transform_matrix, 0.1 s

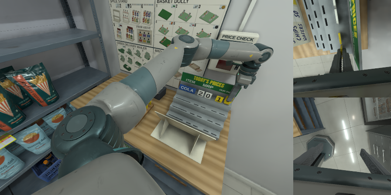R 457 -392 350, 0 0 -100, 0 -100 0, 128. L 772 229 203, 0 0 -100, 91 41 0, 5. Base. Head 57 41. Camera 102 70 640, 41 64 -65, 84 -54 0
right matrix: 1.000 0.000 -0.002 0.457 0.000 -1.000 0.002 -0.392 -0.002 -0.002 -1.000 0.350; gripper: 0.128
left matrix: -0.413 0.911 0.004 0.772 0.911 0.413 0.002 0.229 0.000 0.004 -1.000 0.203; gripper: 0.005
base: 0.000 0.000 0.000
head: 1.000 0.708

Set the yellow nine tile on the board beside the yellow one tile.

right matrix: 1.000 0.000 -0.001 0.457 0.000 -1.000 0.001 -0.392 -0.001 -0.001 -1.000 0.350
left matrix: -0.413 0.911 0.004 0.773 0.911 0.413 0.002 0.229 0.000 0.004 -1.000 0.190; gripper: 0.000
